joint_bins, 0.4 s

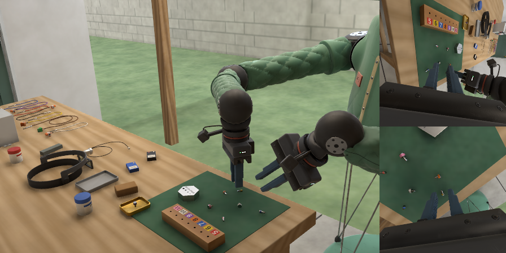R joints 84 -11 -82 80 -98 98 -101, 640 397 37, 0 0 -100, 19 -98 0, 24. L joints -31 70 48 123 -85 67 52, 594 563 120, 60 -41 -68, 30 -67 68, 18. Torso joints 534. Camera 732 1359 568, 2 -93 -36, -100 0 -7

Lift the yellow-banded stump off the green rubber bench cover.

125 127 125 127 126 125 126 31 128 128 128 128 128 128 128 43 128
